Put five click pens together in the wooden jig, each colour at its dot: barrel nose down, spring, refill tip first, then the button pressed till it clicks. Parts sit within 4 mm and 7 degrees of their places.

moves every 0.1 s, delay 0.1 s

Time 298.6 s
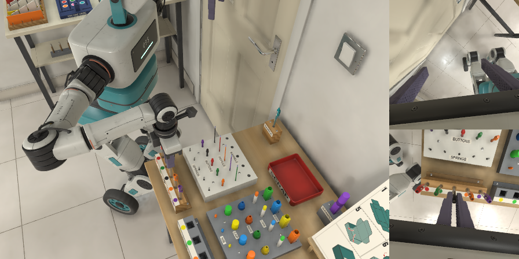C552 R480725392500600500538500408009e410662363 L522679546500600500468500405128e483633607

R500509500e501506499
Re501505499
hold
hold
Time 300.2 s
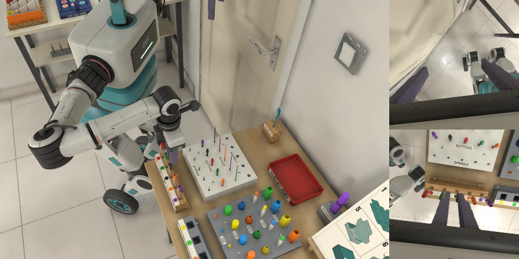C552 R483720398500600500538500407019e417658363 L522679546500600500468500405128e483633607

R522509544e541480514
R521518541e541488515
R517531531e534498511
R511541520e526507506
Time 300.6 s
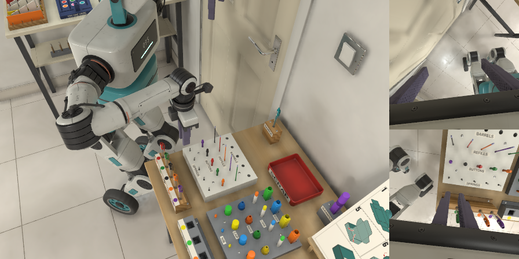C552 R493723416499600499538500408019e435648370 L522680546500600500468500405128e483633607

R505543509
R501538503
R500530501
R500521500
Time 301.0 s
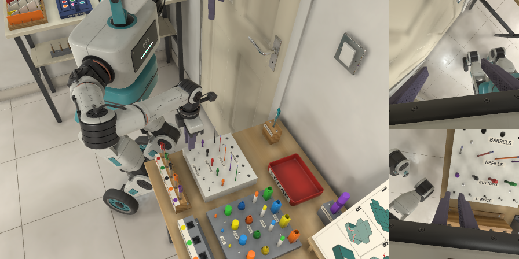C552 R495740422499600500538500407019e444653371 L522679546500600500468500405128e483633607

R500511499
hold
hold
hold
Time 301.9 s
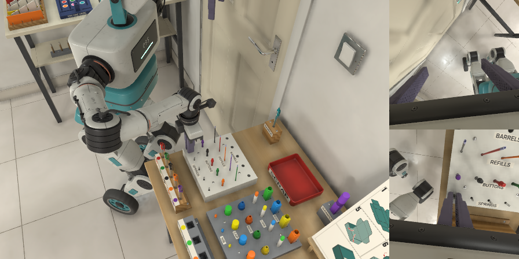C552 R495746422500600500538500407004e445655371 L522679546500600500468500405128e483633607

hold
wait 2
R500489500
R500477500
R500466500e491485502
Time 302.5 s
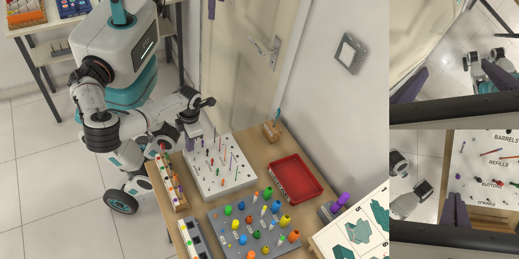C552 R495743422500600500538500407003e445655371 L522679546500600500468500405128e483633607

R499457499e489482503
R495452498e485483502
R488454496
R475465490
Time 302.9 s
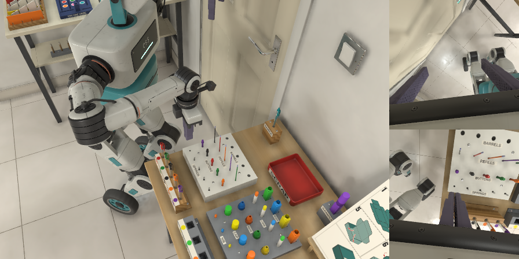C552 R494724421500600500538500407003e439648372 L522680546500600500468500405128e483633607

R464478485
R461490484
R463499485
R470506488
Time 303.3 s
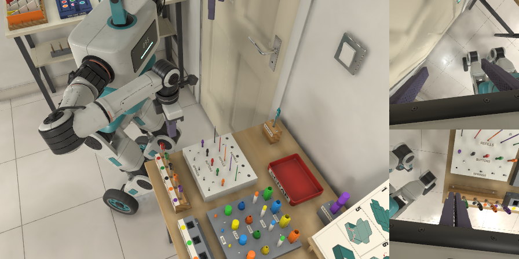C552 R479715415501600500538500407003e423650367 L522679546500600500468500405128e483633607

R480509492
R490507496
hold
hold
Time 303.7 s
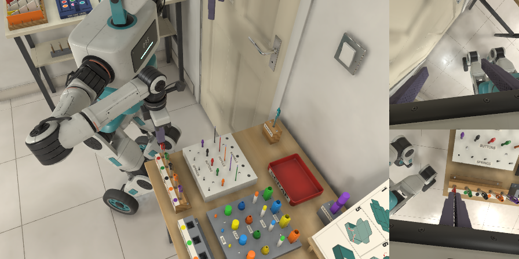C552 R472718412500600500538500407003e414657364 L522679546500600500468500405128e483633607

hold
R500505500
R500509500
R500511500
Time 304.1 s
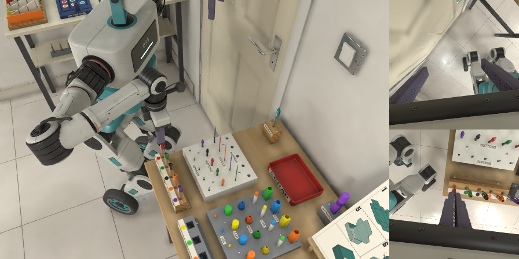C552 R471719412500600500538500407003e414657364 L522679546500600500468500405128e483633607

R500510500
Re499499500
hold
R500500500
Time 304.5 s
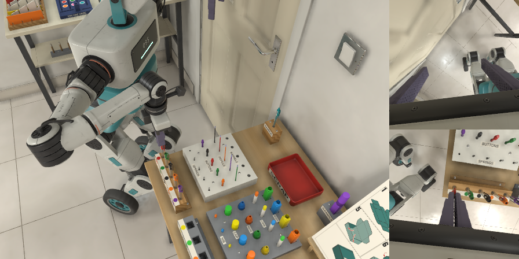C552 R471722412500600500538500407003e414658363 L522679546500600500468500405128e483633607

hold
R500500500500500500516
hold
hold
hold
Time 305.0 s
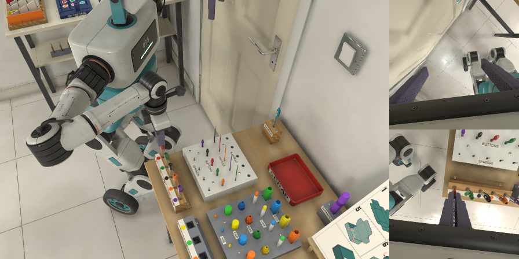C552 R471722412500600500538500407007e414658363 L522679546500600500468500405128e483633607

hold
hold
hold
hold
R507493500
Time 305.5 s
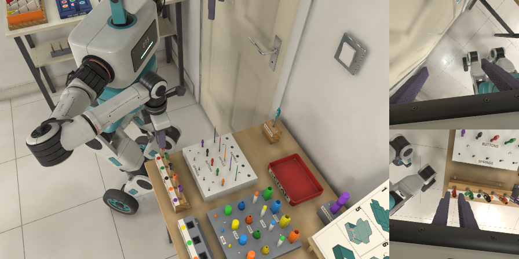C552 R471722412500600500538500407019e414658363 L522679546500600500468500405128e483633607

R516488500
R530492500
R542500499
R547510499e538487511
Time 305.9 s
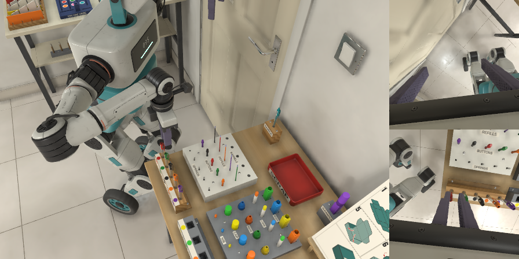C552 R479719412500600500538500407019e420654365 L522679546500600500468500405128e483633607

R544519499e536492511
R534531499
R522541499
R511541499
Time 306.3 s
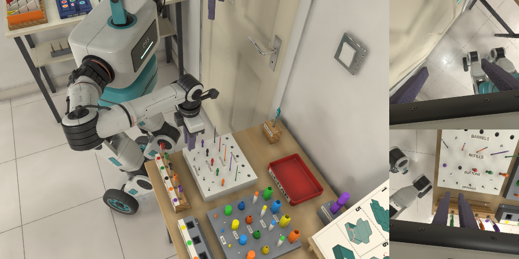C552 R497727412499600500538501407019e436651369 L522679546500600500468500405128e483633607

R503537500
R500529500
R499521500
R499511500
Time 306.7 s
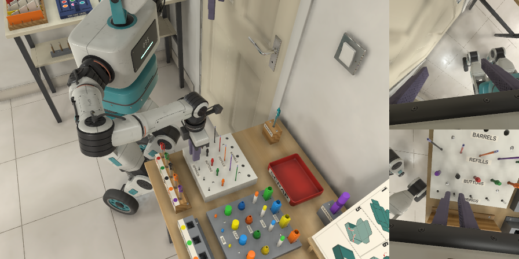C552 R500743412499600500538500408019e441657369 L522679546500600500468500405128e483633607

hold
R500500500
hold
R500500500500500500481
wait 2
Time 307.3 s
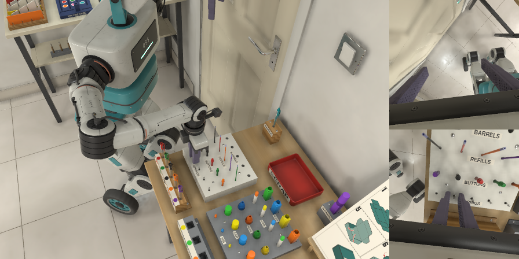C552 R500746412500600500538500407019e442658369 L522679546500600500468500405128e483633607

hold
hold
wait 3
R500490500e498492502
R500478500
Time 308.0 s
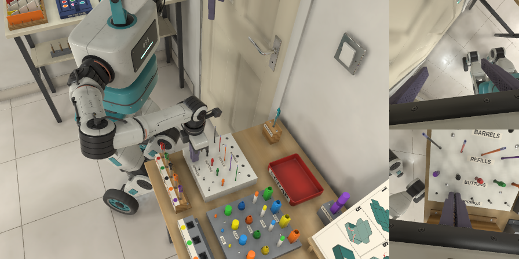C552 R500746412500600500538500407003e442658369 L522679546500600500468500405128e483633607

R500465500
R499456499
R495452498
R488454495
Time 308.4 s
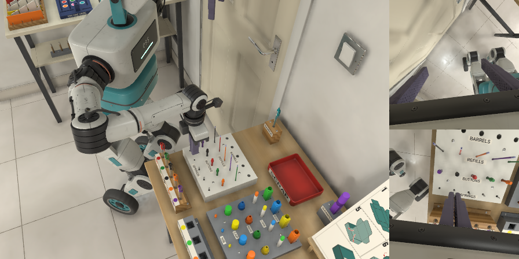C552 R499732412500600500538500407003e438653369 L522679546500600500468500405128e483633607

R476465490
R464478486e463503491
R460490484e460510490
R463498485
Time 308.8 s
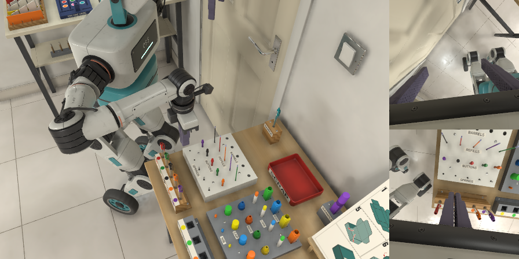C552 R489716408501600500538500408003e426651367 L522680546500600500468500405128e483633607

R471506488
R480510492
R490507496
hold
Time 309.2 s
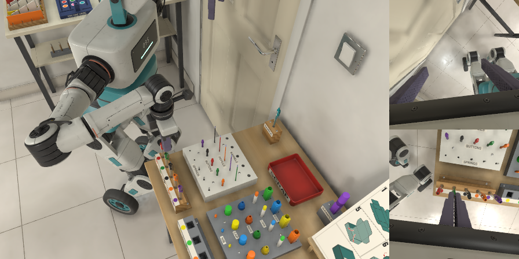C552 R477717402500600500538500407003e413658363 L522679546500600500468500405128e483633607

hold
hold
R500505500
R500510500
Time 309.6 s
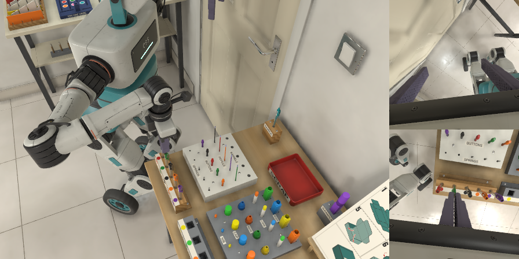C552 R476718402500600500538500407003e412659363 L522679546500600500468500405128e483633607

R500511500
R500509500
R500505500
hold
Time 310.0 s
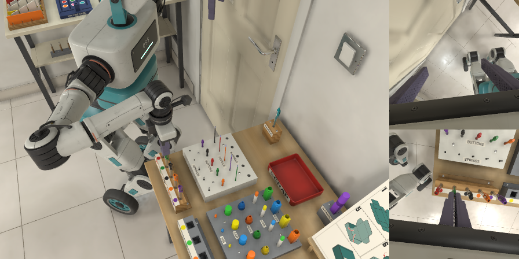C552 R476722402500600500538500407003e412661363 L522679546500600500468500405128e483633607

hold
R500500500500500500516
hold
hold
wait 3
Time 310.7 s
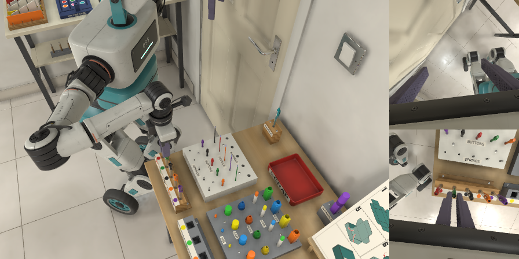C552 R476722402500600500538500407020e412661363 L522679546500600500468500405128e483633607

hold
hold
R507493500
R516488500
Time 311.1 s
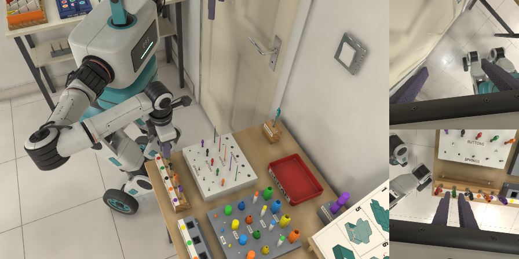C552 R476722402500600500538500407019e412661363 L522679546500600500468500405128e483633607

R530491500
R542500499e534481508
R547510499e539484510
R544519499
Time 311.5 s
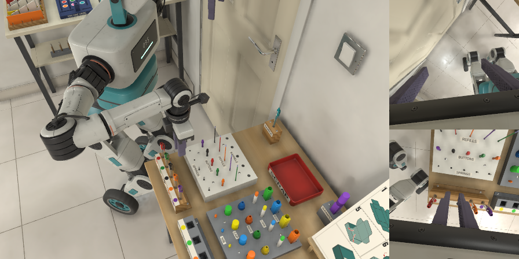C552 R491720402499600500538500407019e423654365 L522679546500600500468500405128e483633607

R533532499
R522541499
R511541499
R503537500
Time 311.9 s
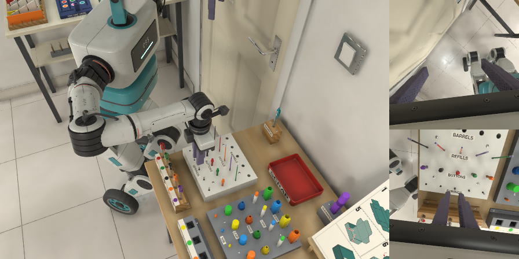C552 R504734402499600500538501407019e437655368 L522679546500600500468500405128e483633607

R500529500e503507499
R499521500
R500510500
R500503500
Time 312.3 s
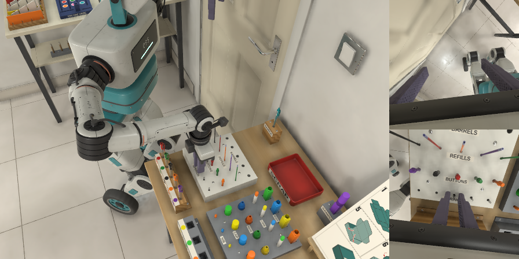C552 R504746401499600500538500407019e440658368 L522680546500600500468500405128e483633607

hold
hold
R500500500500500500481
hold
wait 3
